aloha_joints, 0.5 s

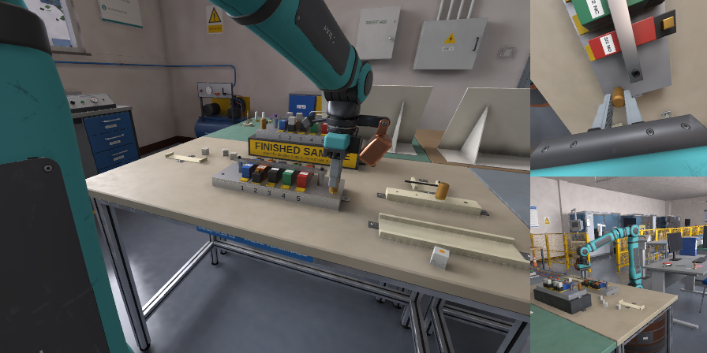R joints 15 -3 113 0 70 79, 592 -142 866, 0 0 -100, 100 -7 0, 21. Base. Camera 24 -192 1107, 85 35 -39, 38 -92 1
[0.260, -0.049, 1.967, -0.003, 1.221, 1.386, 0.19, 0.000, 0.000, 0.000]

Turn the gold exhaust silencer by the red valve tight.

[0.261, -0.048, 1.965, 0.000, 1.225, 2.592, 0.00, 0.000, 0.000, 0.000]
